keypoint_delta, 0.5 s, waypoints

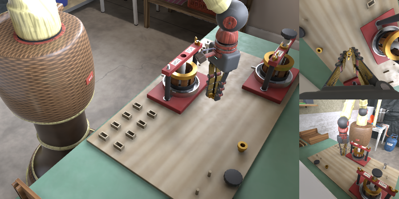R 219 632 700, 0 100 0, -42 0 91, 17. Camera 1530, 0 69 73, 100 0 0

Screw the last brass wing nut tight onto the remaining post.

R428446540509500520486500477
